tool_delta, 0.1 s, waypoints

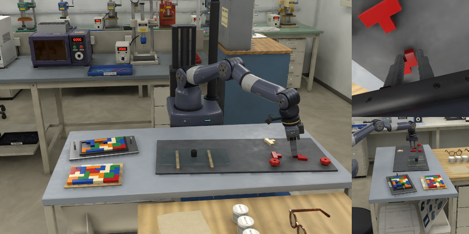R 472 679 1292, 21 98 -4, 18 0 98, 24. Base. Camera 716, 0 38 92, 100 0 0

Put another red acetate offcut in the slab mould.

R502500508500500500500 B500499500
